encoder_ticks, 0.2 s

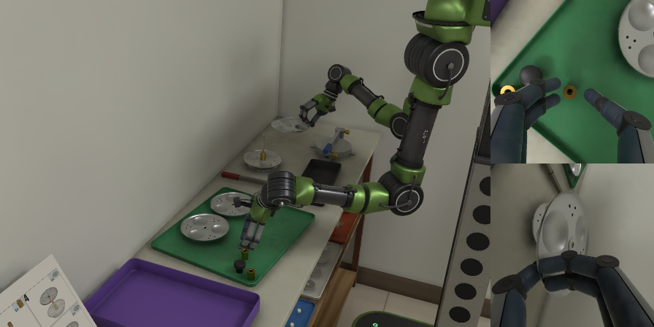R joints 27 8 105 25 -105 -67, 570 -280 168, 60 68 -42, 28 31 91, 0, tips 0 -28 147, 12 -23 114, -12 -22 115. L joints 35 0 104 42 -88 80, 500 417 64, 33 18 -93, 48 -88 0, 29, tips 0 24 146, 12 -23 147, -12 -22 147. Torso joints 706. Base. Camera 6 1626 964, 34 -83 -45, -92 -39 2
2352,2136,3240,2333,858,1282,0,0,-28,147,12,-23,114,-12,-22,115,2449,2050,3233,2530,1042,2959,29,0,24,146,12,-23,147,-12,-22,147,706,0,0,2048

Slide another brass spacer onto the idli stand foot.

2351,2137,3238,2334,860,1283,0,0,-21,145,12,-25,111,-12,-25,112,2448,2032,3253,2524,1051,2974,29,0,24,146,12,-23,147,-12,-23,147,706,0,0,2048
